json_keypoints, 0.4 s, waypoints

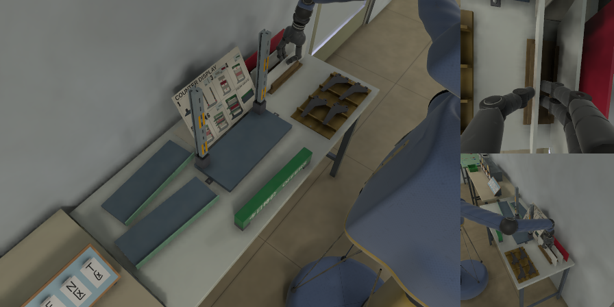R 858 -553 113, 10 18 -98, 99 1 11, 6, tips 0 -16 177, 15 12 178, -15 12 178. Base. Camera 87 741 1399, 38 -43 -81, -76 -65 -1
{"arm": {"points": [845.7, -574.3, 230.0, 845.3, -553.4, 111.2, 870.8, -553.1, 113.9], "thumb": [0.0, -15.8, 176.9], "index": [15.2, 12.4, 178.3], "middle": [-15.2, 12.2, 178.3]}, "base": [0.0, 0.0, 0.000]}

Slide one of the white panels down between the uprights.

{"arm": {"points": [845.8, -573.7, 232.5, 848.3, -552.8, 113.9, 868.2, -552.6, 116.1], "thumb": [0.0, 2.6, 169.4], "index": [15.2, -0.9, 173.0], "middle": [-15.2, -1.2, 172.9]}}
